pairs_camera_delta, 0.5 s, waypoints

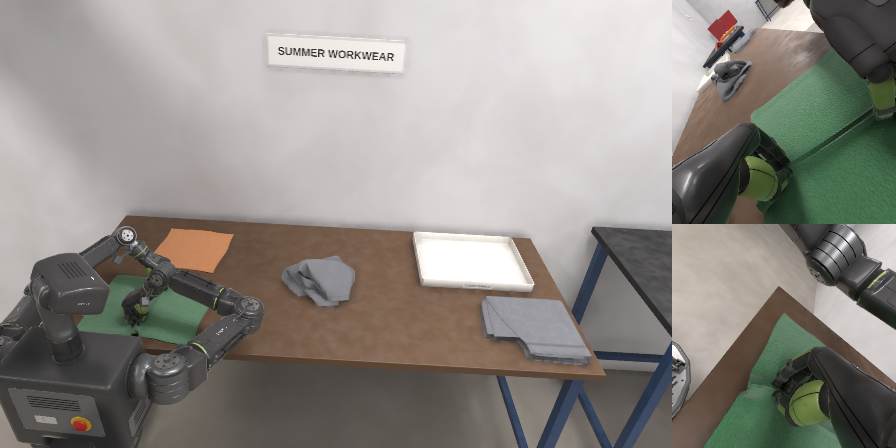R -642 317 1606, -5 85 53, -99 -10 6, 1, tips 20 44 121, 27 60 126, 4 60 125, -13 56 122, -27 57 109. L -623 225 1760, -3 86 52, -99 -9 8, 0, tips 15 -45 121, 17 -62 125, 3 -59 124, -12 -55 122, -27 -57 109. Base. Camera 1154, 5 -85 -52

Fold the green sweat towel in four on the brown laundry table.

R: position x=+1 y=-18 z=-13 rotation rx=-0.2 ry=-0.1 rz=-0.2 grip=-1 thumb thumb_x=+0 thumb_y=+32 thumb_z=-19 index index_x=-7 index_y=-22 index_z=-10 middle middle_x=+0 middle_y=-13 middle_z=-5 ring ring_x=+0 ring_y=-3 ring_z=+0 little little_x=+0 little_y=-1 little_z=+0 | L: position x=+1 y=-20 z=-10 rotation rx=+0.5 ry=+0.0 rz=-0.2 thumb thumb_x=+6 thumb_y=-31 thumb_z=-19 index index_x=+3 index_y=+24 index_z=-10 middle middle_x=+2 middle_y=+10 middle_z=-4 ring ring_x=+0 ring_y=+1 ring_z=+0 little little_x=+0 little_y=+1 little_z=+0 | base forward=+0 left=+0 turn_left=+0.0
